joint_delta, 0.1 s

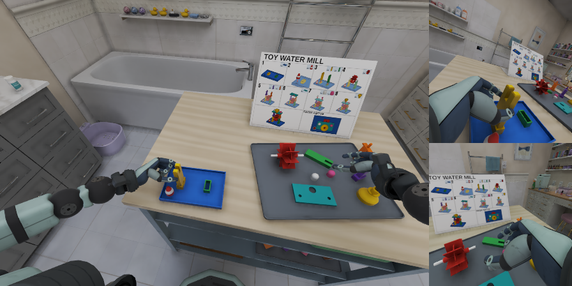R joints 151 80 42 136 52 27 14, 484 -269 152, 47 57 -67, 77 -64 -1, 27, tips 12 12 104, 13 67 106, 6 36 62, -9 34 55. L joints 115 100 37 133 -1 -9 -39, 397 194 77, 9 -95 -31, -100 -8 -4, 16, tips 12 -20 104, 13 -59 105, 5 -38 53, -9 -36 47. Torso joints 668. Base. Head 12 48. Camera 129 16 549, 65 14 -74, 21 -98 0

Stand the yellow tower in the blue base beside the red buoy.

R499499500499499500500499t500500500m500500500r500500500 L497487483491478499495485t504469488i504530487m500500501r500500500 B500500500
